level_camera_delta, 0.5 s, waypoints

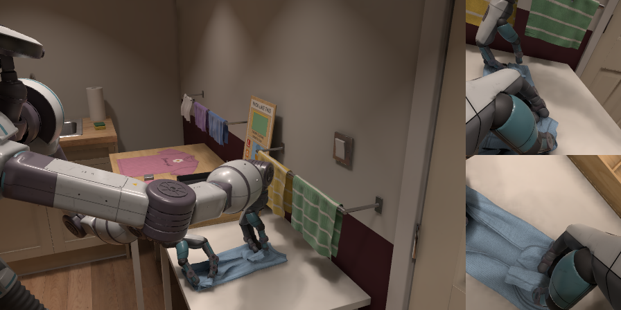R 82 701 1155, 34 81 -48, -44 58 68, 30, tips 21 33 153, 30 83 155, 6 86 155. L -99 710 1008, 37 68 -64, -89 5 -46, 29, tips 21 -33 154, 30 -82 155, 6 -83 155. Base. Camera 1543, 0 31 95, 100 1 0

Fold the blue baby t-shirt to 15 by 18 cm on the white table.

R496498505506501503499t500500500i500500500m500497500 L497491507503502502501t500500500i500500500m500500500 B500500500
